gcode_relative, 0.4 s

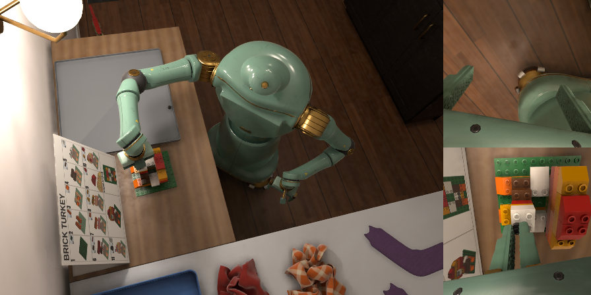R 640 -237 930, 0 1 -100, -85 53 0, 8. L 286 292 495, 1 0 -100, -1 -100 0, 110. Base. Camera 962 141 2122, -41 -12 -90, -48 87 11

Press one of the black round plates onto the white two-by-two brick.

T1 G91 G1 X0.4 Y-0.2 Z-5.5 A0.0 B0.0 C0.0 S0.3
